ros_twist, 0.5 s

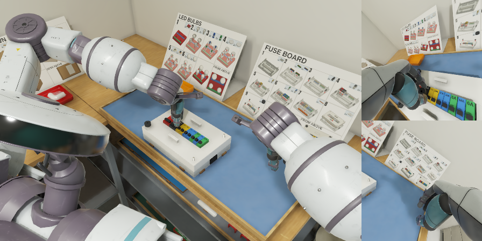R 583 -351 161, 0 0 -100, 95 -32 0, 22, tips 21 37 153, 34 79 154, 9 79 155. L 670 30 125, 1 1 -100, -89 -46 -2, 15, tips 21 -39 153, 34 -74 155, 9 -74 154. Camera -44 -398 824, 66 38 -65, 46 -89 -6

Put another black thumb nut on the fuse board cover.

right_twist: {linear: {x: 0.000, y: 0.000, z: 0.000}, angular: {x: 0.00, y: 0.00, z: 0.00}}
right_gripper: {position: 0.023}
right_thumb: {thumb_x: 0.000, thumb_y: 0.000, thumb_z: 0.000}
right_index: {index_x: 0.000, index_y: 0.000, index_z: 0.000}
right_middle: {middle_x: 0.000, middle_y: 0.000, middle_z: 0.000}
left_twist: {linear: {x: -0.170, y: -0.175, z: 0.003}, angular: {x: 0.00, y: 0.00, z: -0.45}}
left_gripper: {position: 0.000}
left_thumb: {thumb_x: -0.003, thumb_y: 0.002, thumb_z: 0.000}
left_index: {index_x: 0.000, index_y: 0.000, index_z: 0.000}
left_middle: {middle_x: 0.001, middle_y: 0.000, middle_z: 0.002}
